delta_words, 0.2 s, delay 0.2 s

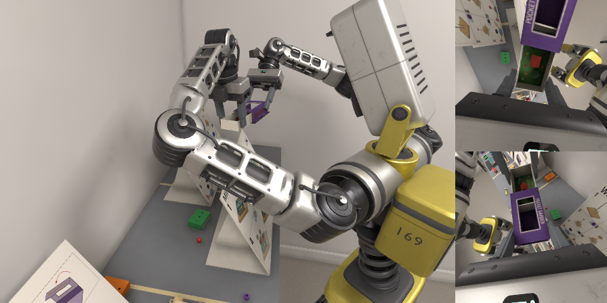R 98 305 823, -29 70 -65, -85 12 51, 61. L 22 307 697, 18 98 6, 85 -13 -51, 55. Base. Camera 710, 1 50 86, 100 -3 0

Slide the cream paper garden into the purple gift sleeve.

R left 1 near 1 tipaway 0 close 6 L right 16 away 28 tipaway 0 close 5 B500500500
